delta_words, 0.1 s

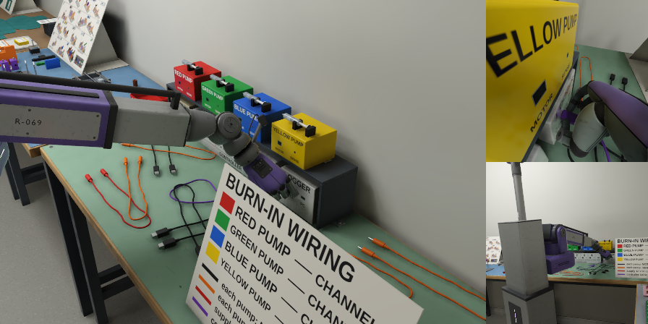R 101 679 994, 38 85 37, 57 10 -82, 0, tips 18 34 106, 20 60 103, 7 32 70, -8 28 63, -18 30 56. Base. Camera 1530, 0 51 86, 100 1 0

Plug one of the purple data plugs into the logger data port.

R left 1 near 1 tipaway 0t499500499i500502500m500500500r499500499l501500500 B500500500
